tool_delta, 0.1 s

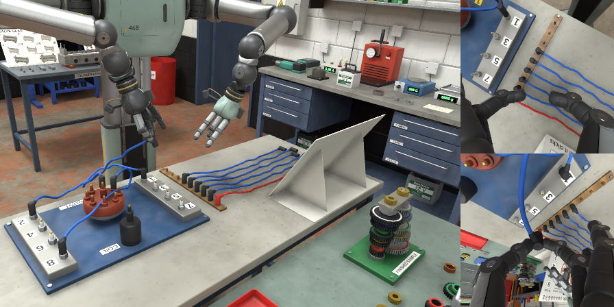R -211 438 1067, 39 92 -2, 2 1 100, 10, tips 0 -13 144, 23 79 145, 0 14 145, -23 78 145. L -27 477 1182, -37 93 1, 36 13 92, 30, tips 0 25 129, 23 -102 130, 0 -23 130, -23 -101 130. Base. Camera 672, 2 41 91, 100 -6 0

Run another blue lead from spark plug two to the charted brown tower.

R512491496501506540490t500522488i500500500m500467481r500500500 L483549502486471516501t500500500i500499499m500500500r500499498 B500500500
